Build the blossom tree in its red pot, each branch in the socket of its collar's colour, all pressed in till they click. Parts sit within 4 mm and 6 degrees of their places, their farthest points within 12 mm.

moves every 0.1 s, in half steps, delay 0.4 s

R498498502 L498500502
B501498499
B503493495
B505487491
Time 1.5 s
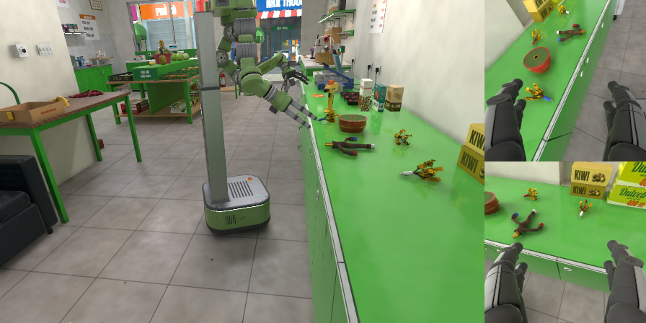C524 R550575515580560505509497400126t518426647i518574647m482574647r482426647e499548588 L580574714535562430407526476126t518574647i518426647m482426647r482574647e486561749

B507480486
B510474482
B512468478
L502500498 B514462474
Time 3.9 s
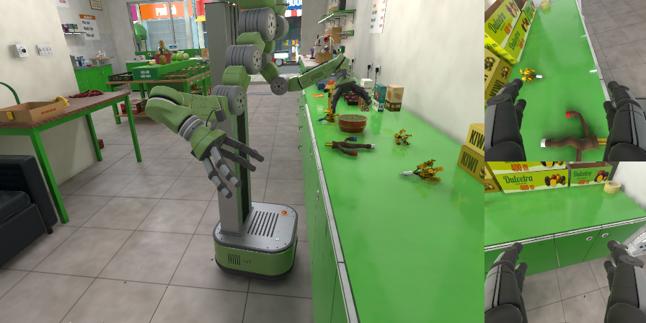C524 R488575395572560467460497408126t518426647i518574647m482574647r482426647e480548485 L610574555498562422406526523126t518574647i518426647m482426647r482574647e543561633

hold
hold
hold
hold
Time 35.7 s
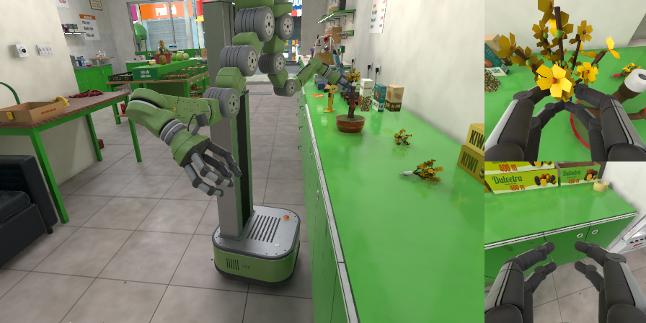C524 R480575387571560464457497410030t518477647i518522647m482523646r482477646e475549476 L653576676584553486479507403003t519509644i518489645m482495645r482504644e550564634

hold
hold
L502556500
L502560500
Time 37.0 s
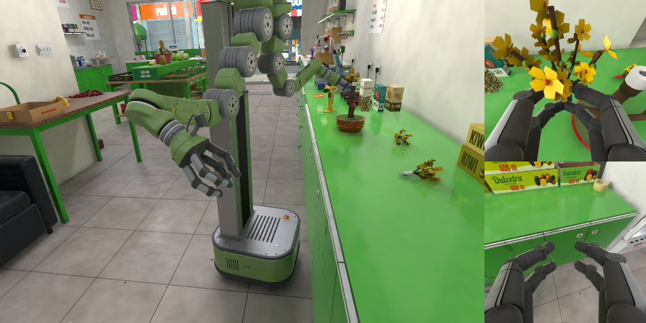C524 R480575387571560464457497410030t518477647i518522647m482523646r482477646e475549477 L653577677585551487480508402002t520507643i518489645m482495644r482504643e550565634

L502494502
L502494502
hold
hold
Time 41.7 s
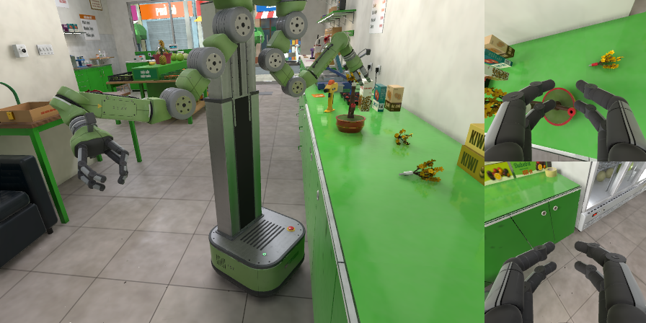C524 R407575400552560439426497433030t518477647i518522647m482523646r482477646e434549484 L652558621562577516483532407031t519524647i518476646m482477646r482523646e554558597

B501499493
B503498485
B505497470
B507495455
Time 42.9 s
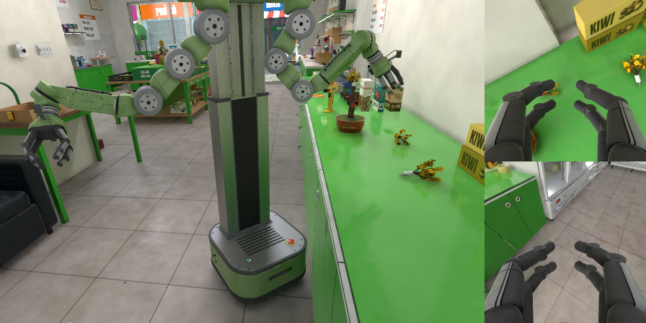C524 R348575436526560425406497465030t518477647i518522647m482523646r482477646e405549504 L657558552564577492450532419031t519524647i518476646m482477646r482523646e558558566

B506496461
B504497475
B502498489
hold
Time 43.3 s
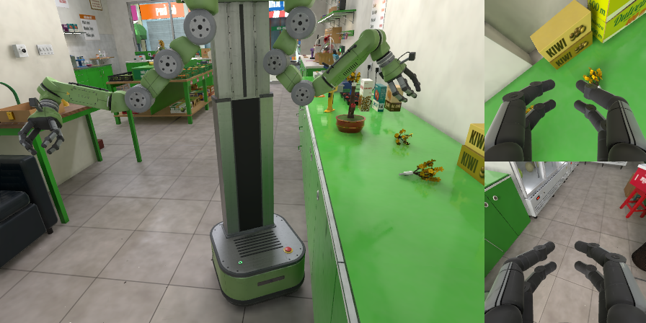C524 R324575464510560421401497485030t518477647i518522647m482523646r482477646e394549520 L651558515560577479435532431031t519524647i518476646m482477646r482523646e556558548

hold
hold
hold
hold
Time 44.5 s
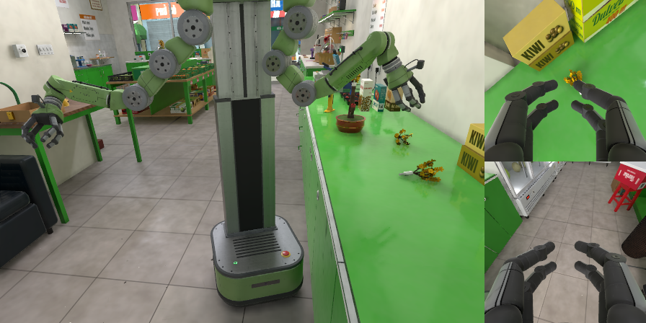C524 R316575477504560420400497493030t518477647i518522647m482523646r482477646e390549526 L646566500550584481432526431024t519520646i518480645m482481646r482519646e556557540

L507594489511468545500r500501500
L509594489509468543500e573484466
L507590491508472539500e571488468
L505580493508476535500e567488472
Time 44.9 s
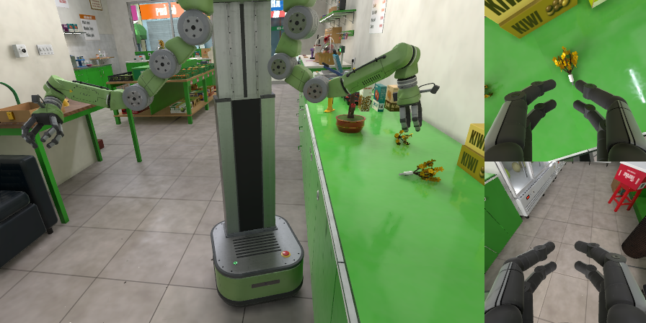C524 R316574477504560420400497493030t518477647i518522647m482523646r482477646e390549526 L646586497523597496443510418028t519522647i518478647m482478646r482522646e567552534

L504556496505480526500e552490480
L502534500502488516500
L502514502501496506500
L500504502
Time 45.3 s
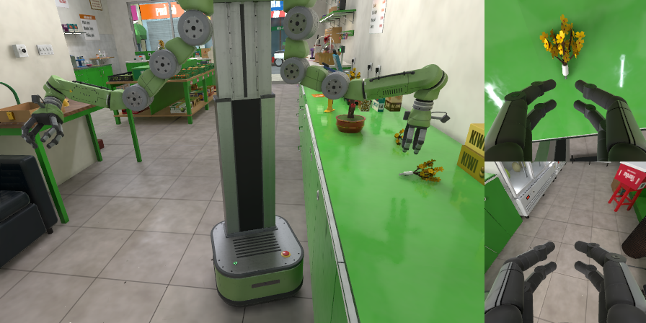C524 R316574477504560420400497493030t518477647i518522647m482523646r482477646e390549526 L647606495491599506461502408028t519522647i518478647m482478646r482522646e582548527

hold
hold
hold
hold
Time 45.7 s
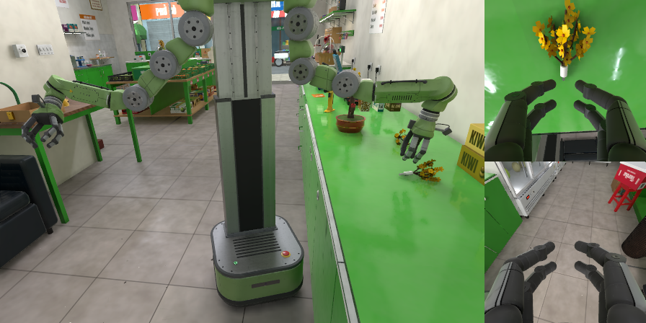C524 R317574477504560420400497493030t518477647i518522647m482523646r482477646e390550526 L647613495480598507468500405028t519522647i518478647m482478646r482522646e591546524

L504506502500500502500
L506514501501500506500
L508526501501500508500
L512536503503502510500
L514540502503502512500
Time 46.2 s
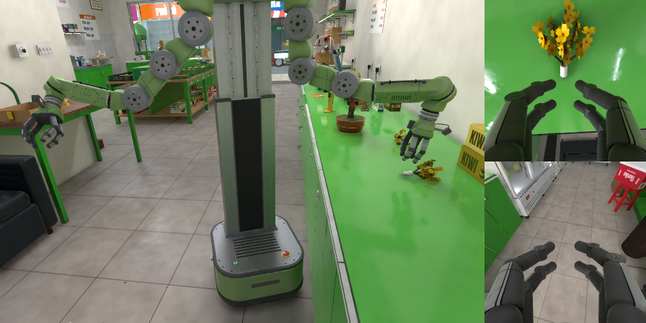C524 R316574477504560420400497493030t518477647i518522647m482523646r482477646e390550526 L647613495480598507468500405028t519522647i518478647m482478646r482522646e590546524

L514540500503500512500
L512536499503500510500
L510526499503500508500t500497500i500503500m500502500r500498500
L506516499503500506500t500495500i500505500m500504500r500496500
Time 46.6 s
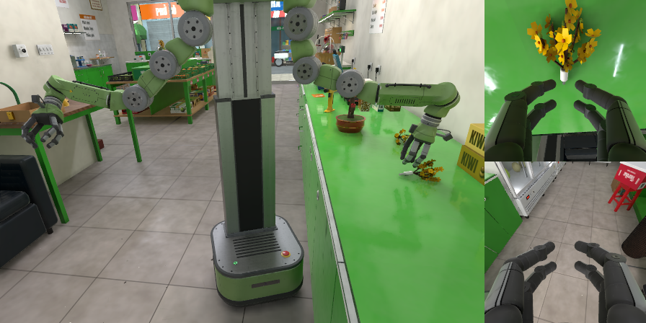C524 R316575477504560420400497493030t518477647i518522647m482523646r482477646e390550526 L648618495474596509468500405028t519522647i518478647m482478646r482522646e596546522

L504510500i500505500m500505500r500496500
Lt500495500i500505500m500504500r500496500
L500502502500500500500t500495500i500505500m500505500r500496500
Lt500495500i500505500m500505500r500496500
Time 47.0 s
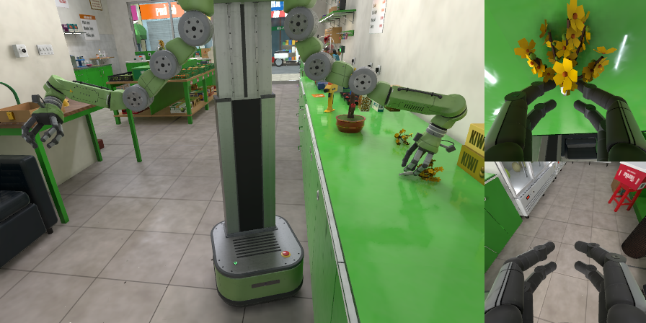C524 R317574477504560420400497493030t518477647i518522647m482523646r482477646e390550526 L651626495466593511467500405027t519522647i518478647m482478646r482522646e605543518

Lt500495500i500505500r500496500
Lt499500500i500501500m500505500r500496500
Li500500499m500505500r500496500
Lt500500499m500505500r500496500
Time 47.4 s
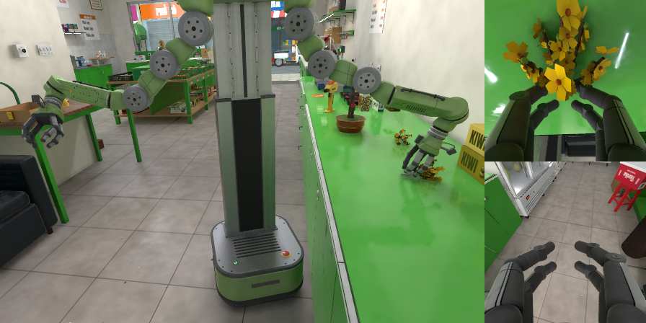C524 R317574477504560420400497493030t518477647i518522647m482523646r482477646e390550526 L651627495465593512467500405017t519516647i518483647m482483646r482518646e607542517

Lm500505500r500496500
Lm500505500r500495500
Lm500504500r500495500
Lm500503500r500495500
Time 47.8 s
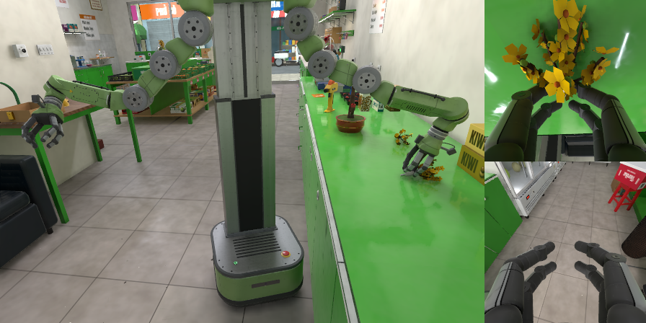C524 R317574477504560420400497493030t518477647i518522647m482523646r482477646e390550526 L651627495465593512467500405013t518515647i518485648m482488647r482513646e607542517

Lt500491496i500513495m500512494r500488494
L500494502t500473486i500537478m500536474r500465475
L500486502t500461471i500552455m500550449r500451451
L500472500t500458466i500554447m500551441r500450444
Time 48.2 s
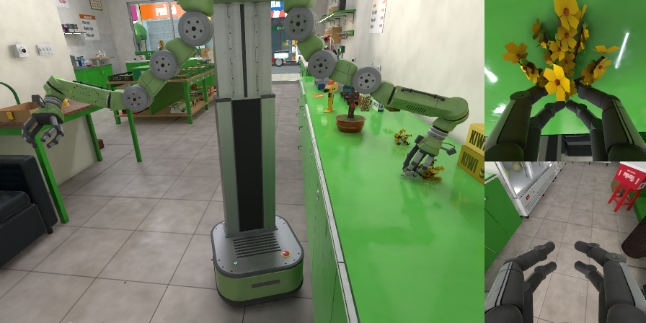C524 R317574477504560420400497493030t518477647i518522647m482523646r482477646e390550526 L651627495465593512467500405014t518515647i518484647m482494647r482508647e607542517

L500462500t500459467m500551443r500450445
L500458502t500465475i500549458m500548452r500453455
L500460502t499470481i500544467m500544462r500458464
L500470502
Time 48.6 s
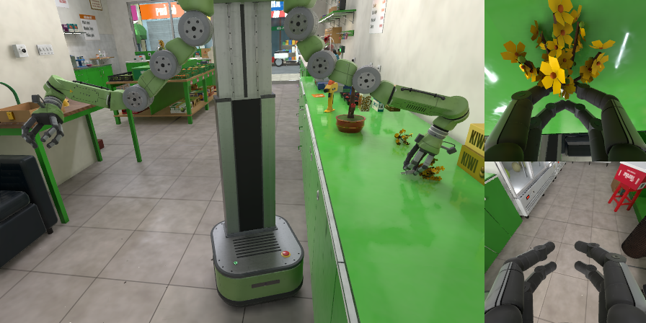C524 R317574477504560420400497493030t518477647i518522647m482523646r482477646e390550526 L651625495465593512467500405008t518512645i518487645m482496645r482505645e607542517

L500482500t500471482i500542469m500542465r500459467
L500492502
hold
hold
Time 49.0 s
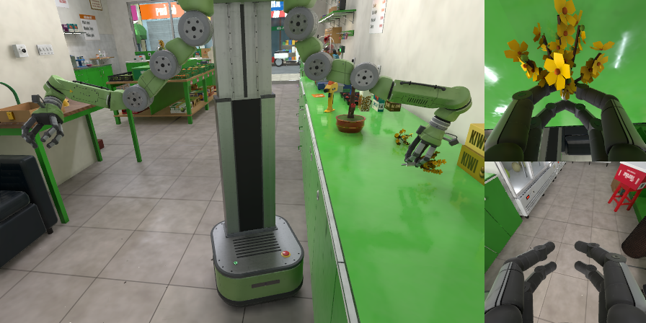C524 R317574477503560420400497493030t518477647i518522647m482523646r482477646e390550526 L651617495465593512467500405005t519510644i518489645m482496645r482505644e605539518

hold
hold
hold
L500498500
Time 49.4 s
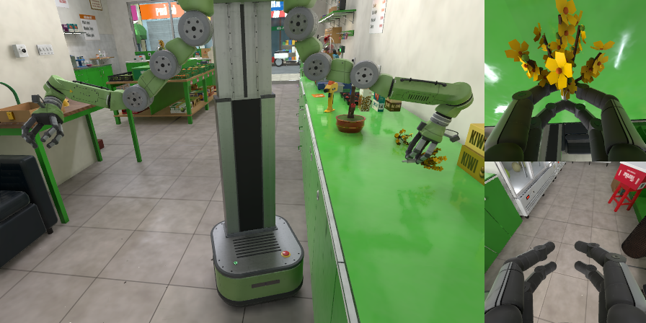C524 R317574477504560420400497493030t518477647i518522647m482523646r482477646e390550526 L651614495465593512467500405005t519510644i518489645m482496645r482505645e605538518

Re500498500 Le498508500
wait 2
L500500502
L500498502
L500490502
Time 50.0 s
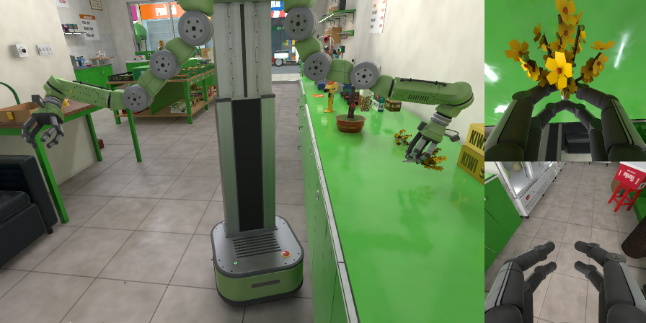C524 R317574477504560420400497493030t518477647i518522647m482523646r482477646e390549526 L651614494465593512467500405005t519510644i518489645m482496645r482505645e605538518

L500476500
L500454500
L500432500
L500416500t499469480i501544466m500544461r500457463
L500406500t499465475i501548459m500547454r500454456e498452500
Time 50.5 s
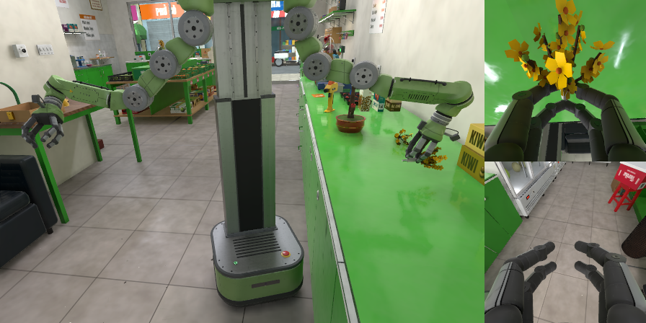C524 R317574477504560420400497493030t518477647i518522647m482523646r482477646e390549526 L651613495465593512467500405005t519510644i518489645m482496645r482505645e605538518

Re502496500 L500412502t499462471i501551452m500550447r500451449e498456500
Re498498500 L502424502t500461469i501552449m500551443r500450446e502452500
L500448502
L500468500
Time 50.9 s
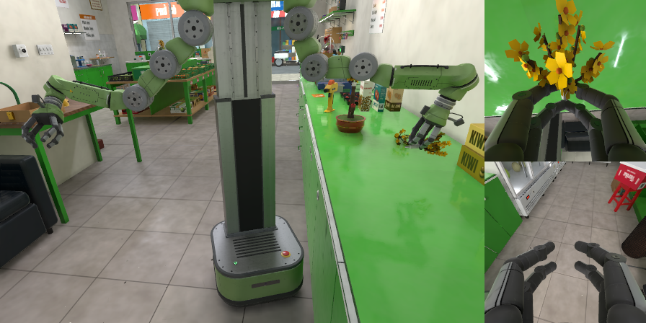C524 R317574477503560420400497493030t518477647i518522647m482523646r482477646e390549526 L651597494465593512467500405005t519510644i518489645m482496645r482505645e603531519

L500486500t499465475i501549457m500548452r500453455
L502494502t499470481i501544466m500544462r500457464
Lt499472482i501542469m500542465r500460467
Li501542469
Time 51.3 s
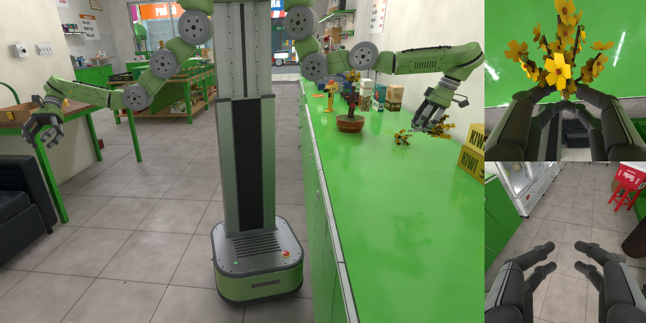C524 R316574477504560420400497493030t518477647i518522647m482523646r482477646e390549526 L651583494465593512467500405005t519510644i518489645m482496645r482505644e603522519

hold
B500500506
B500500518
B500500531
B500500542
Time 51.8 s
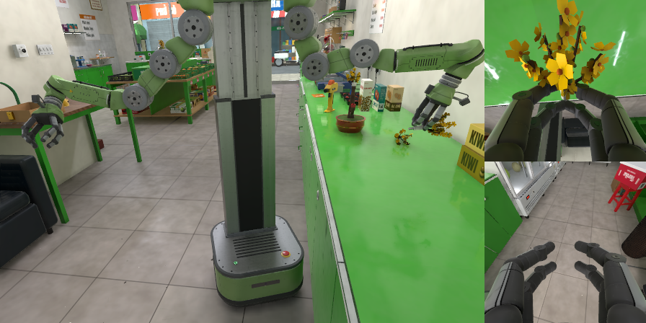C524 R317574477504560420400497493030t518477647i518522647m482523646r482477646e390549526 L651582494465593512467500405005t518510644i518489645m482496645r482505645e603520519

B500500551
B500501560
B500501568
B500500573
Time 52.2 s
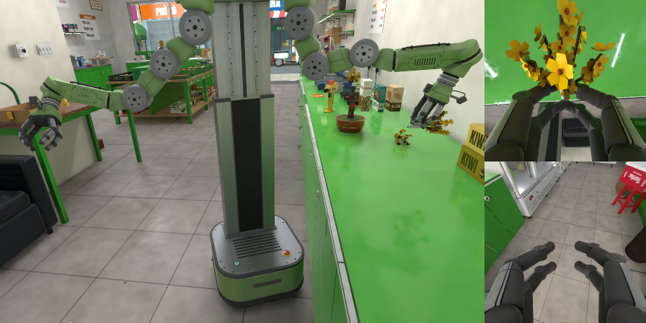C524 R320575468508560421401497488030t518477647i518522647m482523646r482477646e392549521 L653581502464593510472500404005t518510644i518489645m482496645r482505645e605520524

B500500575
B500501576
B500501574
B500500571
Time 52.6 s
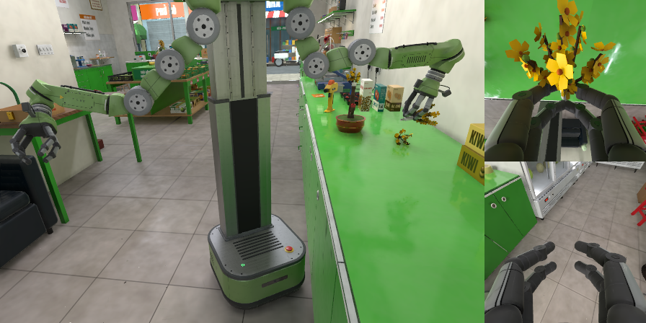C524 R339575437522560423405497470030t518477647i518522647m482523646r482477646e400549502 L660582531463593504490500401005t518510644i518489645m482496645r482505645e609520544

B500500564
B500500558
B500500548
B500500538
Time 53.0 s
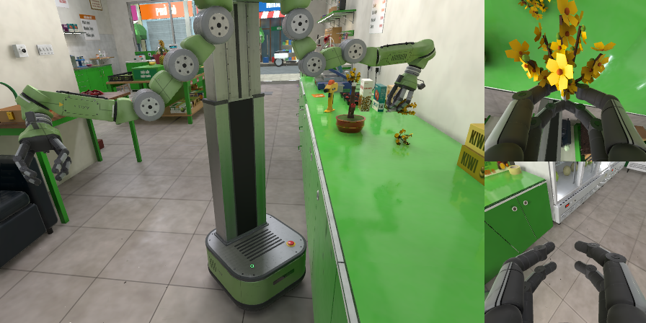C524 R370574404539560430414497449030t518477647i518522647m482523646r482477646e414549481 L662582569463593495513500401005t518510644i518489645m482496645r482505645e608520569

B500501526
B500500514
hold
hold
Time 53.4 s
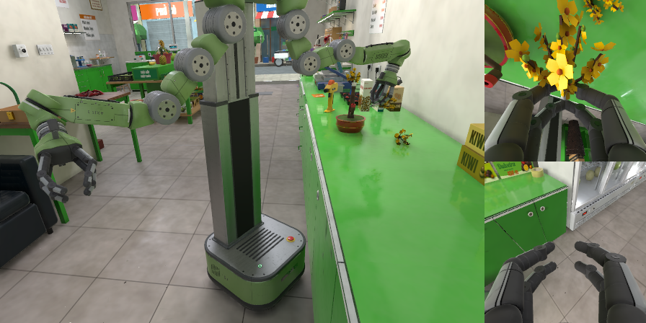C524 R399574384550560438424497435030t518477647i518522647m482523646r482477646e429549467 L657582598465593488531500405005t518510644i518489645m482496645r482505645e604520589

hold
hold
hold
hold
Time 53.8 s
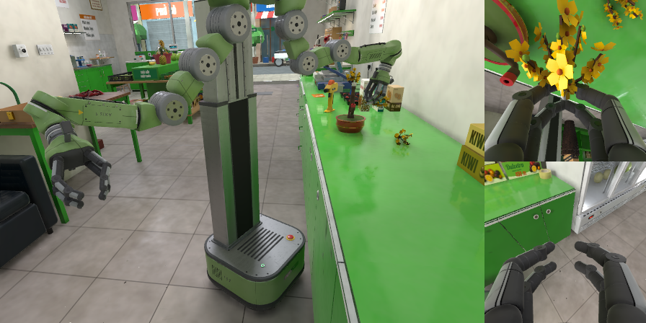C524 R408574379554560441428496431030t518477647i518522647m482523646r482477646e433549464 L654582606465593487535500406005t518510644i518489645m482496645r482505645e602520594

R500506502e500508500 L500508502e500508500
R500520502e500522500 L500522502e500522500
R500536502e500536500 L498536500e500536500
R498546500e500542500 L500546500e500544500
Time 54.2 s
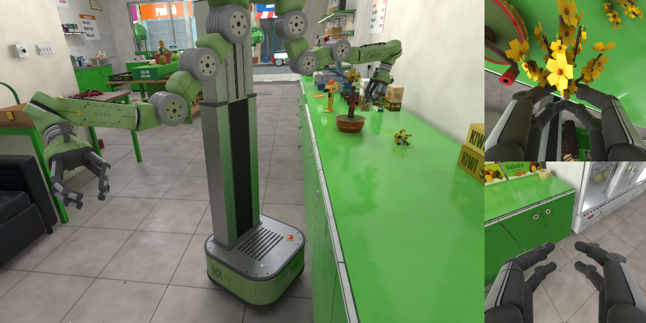C524 R408574379554560441428497431030t518477647i518522647m482523646r482477646e433549464 L654582605465593487535500406005t518510644i518489645m482496645r482505645e602520594

R498552500e500544500 L500552502e500550500
R500548502e500544500 L500548502e500548500
R500540502e500542500 L498542502e500542500
R500538502e500540500 L500540502e500540500
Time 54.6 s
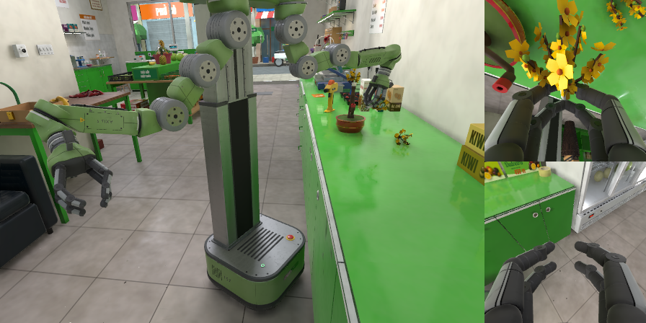C524 R408580379554560441428497431030t518477647i518522647m482523646r482477646e433553464 L654588605465593487535500406005t518510644i518489645m482496645r482505645e602524594

R498538502e500540500 L500538502t500471483i501543468r500459467e500540500
R498538502e500540500 L500536502e500538500
R500538500e500540500 L498540500e500540500
R500536500e500540500 L498538500e500540500
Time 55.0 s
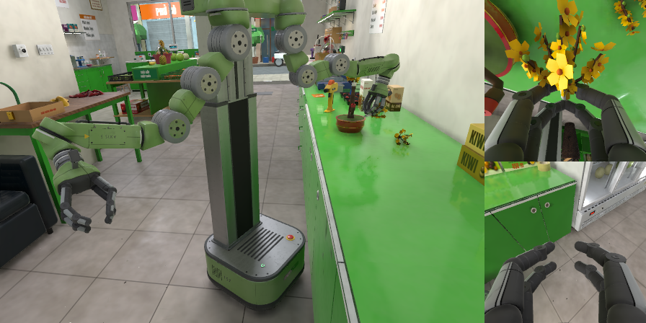C524 R408591379554560441428497431030t518477647i518522647m482523646r482477646e433563464 L654598605465593487535500406005t518510644i518489645m482496645r482505645e602535594

R500528502e500540498 L500530502e500534500
R498512502e498526498 L500514502
hold
hold
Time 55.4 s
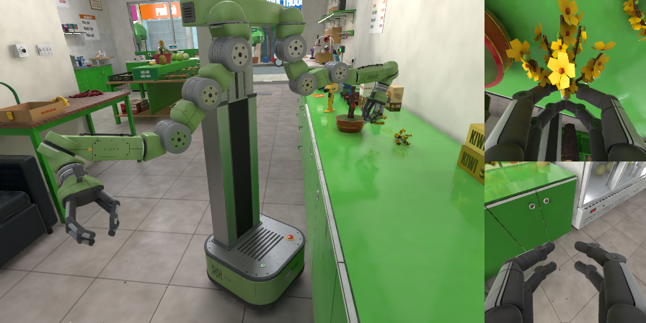C524 R408600379554560441428497431030t518477647i518522647m482523646r482477646e433572464 L654607605465593487535500406005t519510645i518489645m482496645r482505645e602543594

R500502502
hold
hold
L506496499502500496500
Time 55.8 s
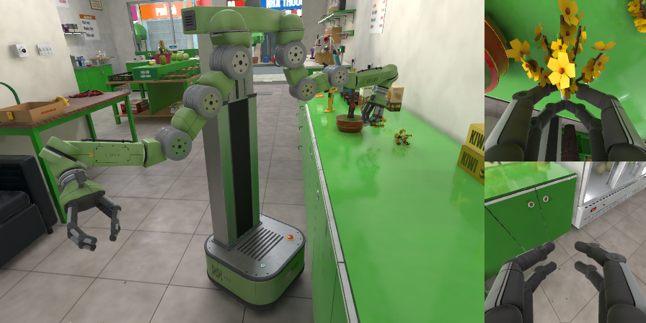C524 R408602379553560441428496431030t518477647i518522647m482523646r482477646e433577464 L654610605465593487535500406005t519510645i518489645m482496645r482505645e602548594

L514486498503500492500
L526470497508500483500
L540454496513498474500
L546438499518498464500
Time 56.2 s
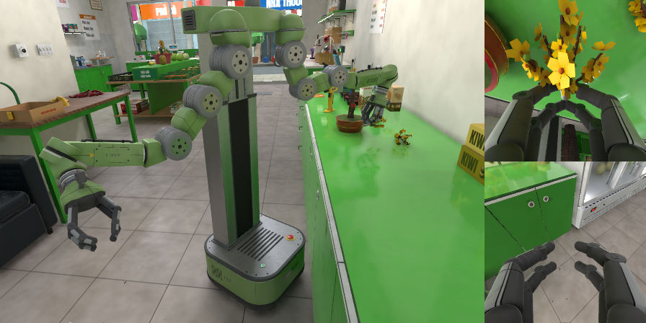C524 R408603379554560441428497431030t518477647i518522647m482523646r482477646e433577464 L654610605466593487535500406005t519510645i518489645m482496645r482505645e602548594

L547428505519498458500
L538424514521498453500e462508484
Re500498498 L527422525523498453500e456516487
Re500500500 L512424539523496453500e455536493
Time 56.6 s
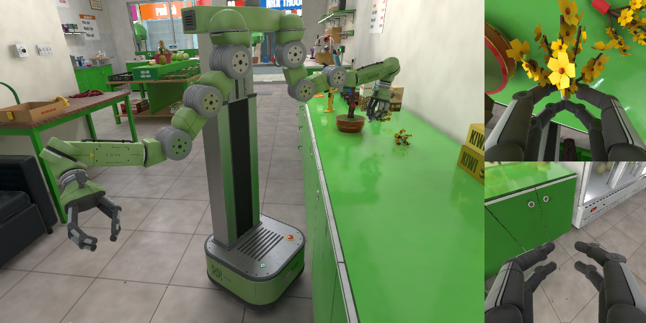C524 R408603379554560441428497431030t518477647i518522647m482523646r482477646e433577464 L662602605481598494536502407005t519510645i518489645m482496645r482505645e600548592

Re500500498 L500426550523496453500t499468479i501545463m500545459r500456461e453548497
Re500500500 L485428560523498455500t499464474i501549456m500548452r500453454e454556503
Re502500500 L473430565521498457500t500461470i501552449m500551444r500450447e452554505
Re500500500 L464436571520498460500t500461469i501552448m500551443r500450446e449548508
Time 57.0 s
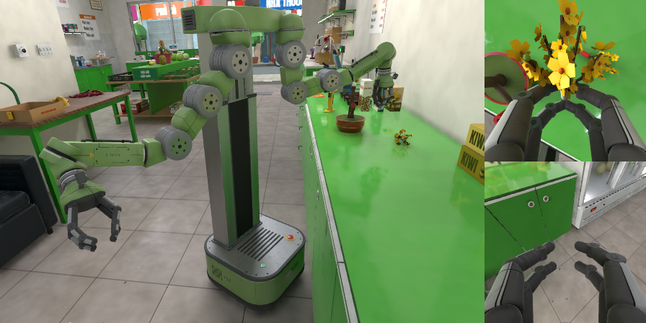C524 R408603379554560441428497431030t518477647i518522647m482523646r482477646e433577464 L670585609516598511539504408005t519510645i518489645m482496645r482505645e592551588

Re502500500 L458440573518498462500i501552448e451542510
L452446576518498466500t499461470i501552448
L450450576517498468500
L448454574515496470500
